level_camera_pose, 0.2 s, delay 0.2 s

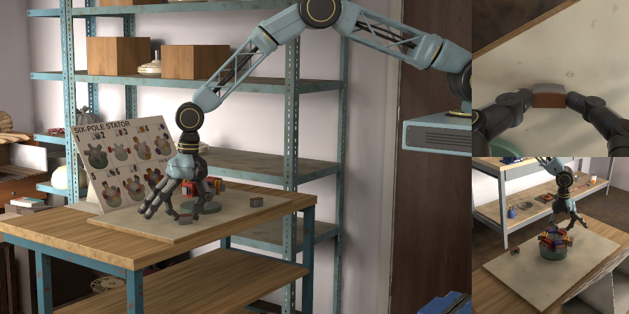R -144 489 1853, -6 100 -3, -92 -6 -38, 34, tips 0 -31 175, 30 117 163, 0 26 177, -30 118 163. Camera 1385, 0 17 98, 100 0 0
R464622713494600497408494462034t500500500i500500500m500500500r500500500

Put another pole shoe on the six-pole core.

R464617714494600498407494465019t500521493i500487509m500471489r500487509
